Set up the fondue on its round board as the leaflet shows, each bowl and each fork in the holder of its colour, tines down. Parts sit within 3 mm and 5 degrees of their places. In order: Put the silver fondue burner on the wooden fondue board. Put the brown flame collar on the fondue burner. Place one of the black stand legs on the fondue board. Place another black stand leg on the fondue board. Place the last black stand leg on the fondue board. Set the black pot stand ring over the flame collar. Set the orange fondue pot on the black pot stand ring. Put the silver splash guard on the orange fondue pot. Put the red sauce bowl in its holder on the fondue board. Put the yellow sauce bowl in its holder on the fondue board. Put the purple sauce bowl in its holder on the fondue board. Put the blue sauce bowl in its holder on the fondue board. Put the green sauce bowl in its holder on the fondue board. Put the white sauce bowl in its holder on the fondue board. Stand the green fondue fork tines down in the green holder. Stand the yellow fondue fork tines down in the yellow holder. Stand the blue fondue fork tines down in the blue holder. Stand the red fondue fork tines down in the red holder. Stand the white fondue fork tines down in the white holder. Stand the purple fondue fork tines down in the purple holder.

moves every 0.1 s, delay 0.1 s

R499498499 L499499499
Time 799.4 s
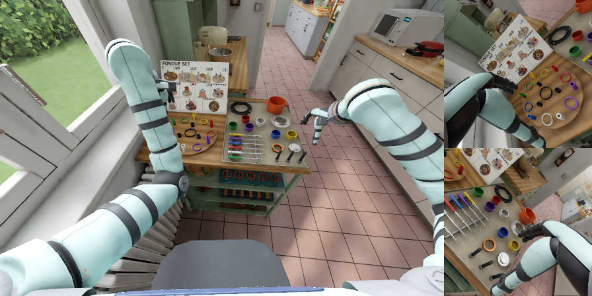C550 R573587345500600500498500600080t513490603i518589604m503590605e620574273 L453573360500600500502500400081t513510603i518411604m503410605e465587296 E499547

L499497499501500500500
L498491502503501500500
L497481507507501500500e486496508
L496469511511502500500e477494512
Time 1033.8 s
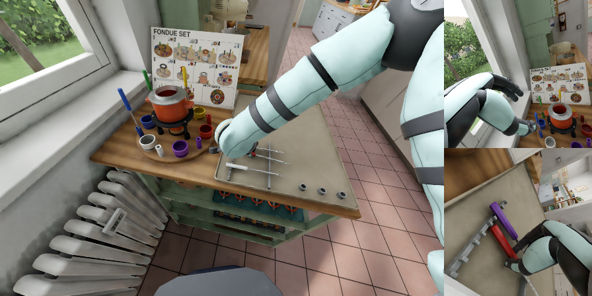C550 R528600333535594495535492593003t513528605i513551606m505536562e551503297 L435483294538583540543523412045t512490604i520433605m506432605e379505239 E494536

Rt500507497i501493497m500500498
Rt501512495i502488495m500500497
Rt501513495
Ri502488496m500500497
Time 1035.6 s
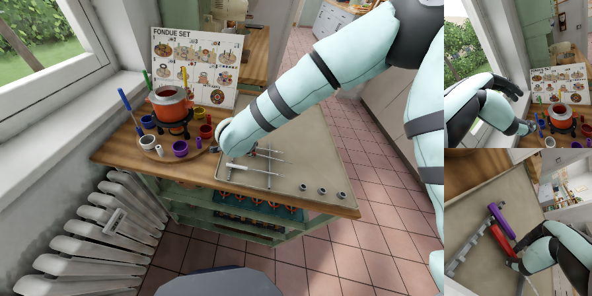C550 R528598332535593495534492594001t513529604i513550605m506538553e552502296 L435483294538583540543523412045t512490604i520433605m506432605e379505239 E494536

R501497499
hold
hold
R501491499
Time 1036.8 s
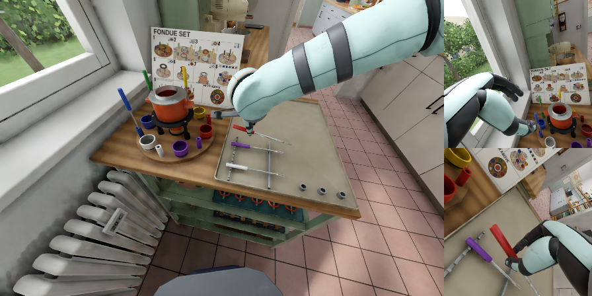C550 R521574339509600498525500597001t513529604i513550605m506538553e572494289 L435483294538583540543523412045t512490604i520433605m506432605e379505239 E494536

R489475513500493517500
R489477513500494518500
R488479513500494518500
R489480513500493518500
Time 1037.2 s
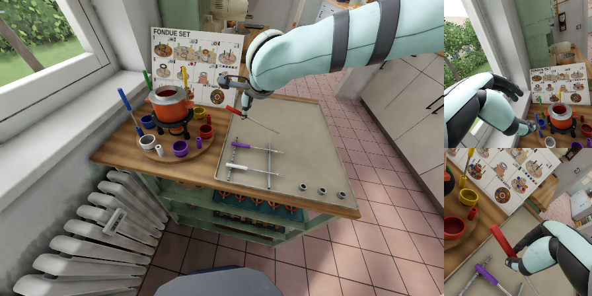C550 R515564345483598497514506599001t513529604i513550605m506538553e582498288 L435483294538583540543523412045t512490604i520433605m506432605e379505239 E494536

R489480513500493518500
R489481513500493518500
R488482513500493518500
R488484513500494518500
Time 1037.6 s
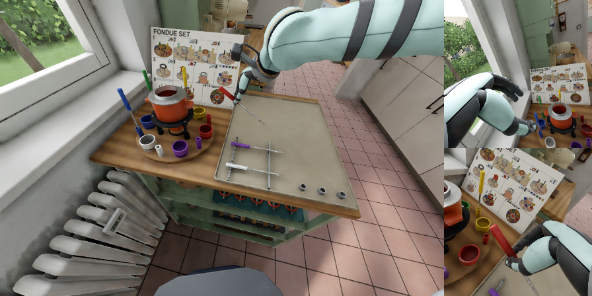C550 R509556351458590493501508600001t513529604i513550605m506538553e589504289 L435483294538583540543523412045t512490604i520433605m506432605e379505239 E494536

R487485513500494518500
R487486513500493518500
R488487513500493518500
R488487513500493518500
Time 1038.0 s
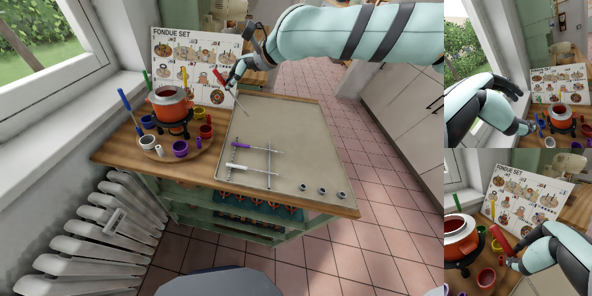C550 R502549357436576487489507599001t513529604i513550605m506538553e591512293 L435483294538583540543523412045t512490604i520433605m506432605e379505239 E494536

R487489513500493518500
R487491513499494518500
R486492513499494518500
R486495513500493518500
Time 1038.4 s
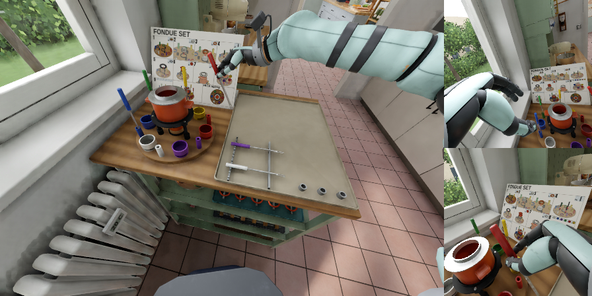C550 R496544364421557479478504597001t513529604i513550605m506538553e590524298 L435483294538583540543523412045t512490604i520433605m506432605e379505239 E494536

R486499513500493518500
R486505512500494518500
R488511511500494516500
R492516507499496511500e484544507
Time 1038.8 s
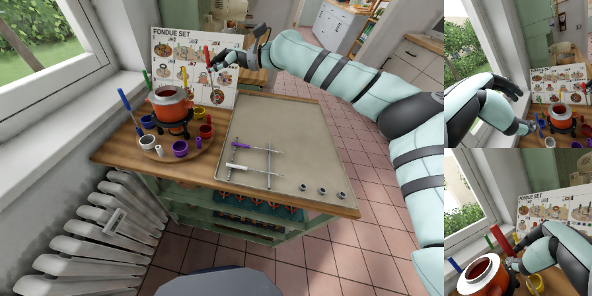C550 R490545370411536471468497595001t513529604i513550605m506538553e584542304 L435483294538584540543523412045t512490604i520433605m506432605e379505239 E494536

R495517502499498506500e488535504
R498510499500500503500
hold
hold
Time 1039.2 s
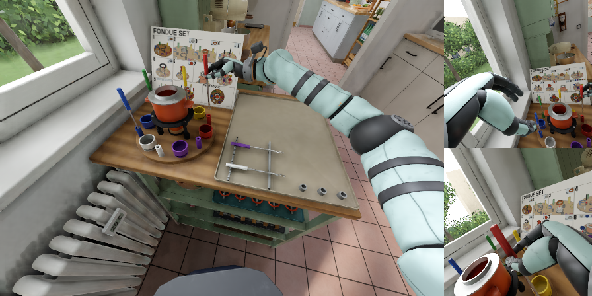C550 R489550370410531470467495594001t513529604i513550605m506538553e582551305 L435483294538584540543523412045t512490604i520433605m506432605e379505238 E494536

hold
R500499499
hold
hold
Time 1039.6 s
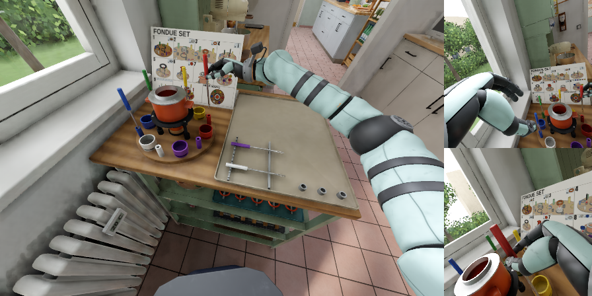C550 R489550371410531470467495594001t513529604i513550605m506538553e581551305 L435483294538584540543523412045t512490604i520433605m506432605e379505239 E494536

R500498498
hold
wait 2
R500504499499500501500
R501509499498500502500
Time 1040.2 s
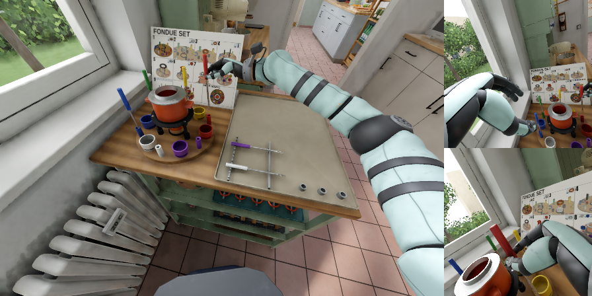C550 R488551370410530470467496594001t513529604i513550605m506538553e581552305 L435483294538583540543523412045t512490604i520433605m506432605e379505239 E494536

R501510499498500502500
R501507499
R501503498499500501500
hold
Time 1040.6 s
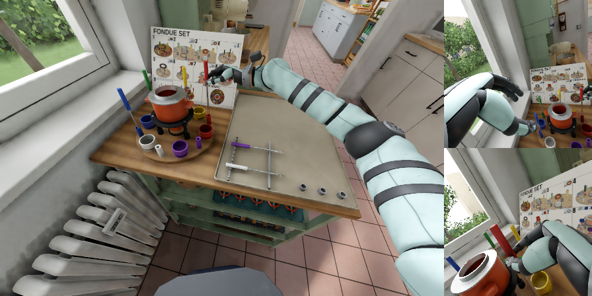C550 R489555370409527469467497594001t513529604i513550605m506538553e581555304 L435483294538584540543523412045t512490604i520433605m506432605e379505239 E494536

hold
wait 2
R500498499
R500500499t501511497i502487495
R500503499
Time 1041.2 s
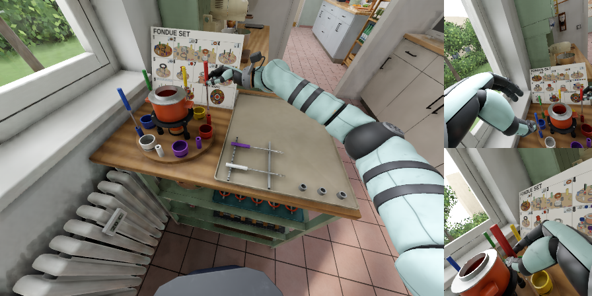C550 R488555371409527469467497594001t513529604i513550605m506538553e581555305 L435483294538583540543523412045t512490604i520433605m506432605e379505239 E494536

R501504499
R501501499
hold
hold
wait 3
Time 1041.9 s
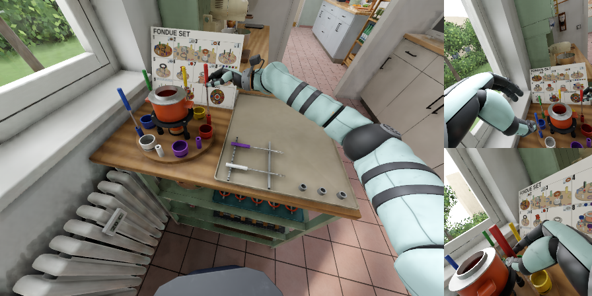C550 R488557371409527469467497594002t513529604i513549605m506538553e581556304 L435483294538583540543523412045t512490604i520433605m506432605e379505239 E494536

R501498498
hold
hold
R502507499
R503515500
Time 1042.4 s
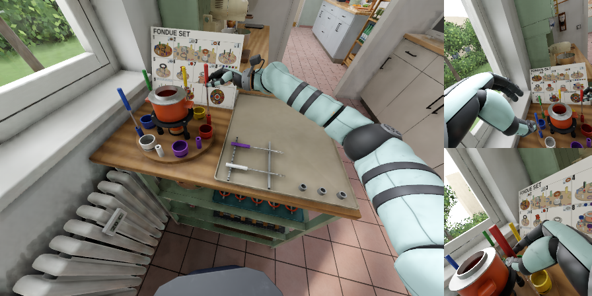C550 R489558371409527469467497594002t513529604i513549605m506538553e581557304 L435483294538583540543523412045t512490604i520433605m506432605e379505239 E494536

R503518500499500501500
R503517499
R502514499
R501509499
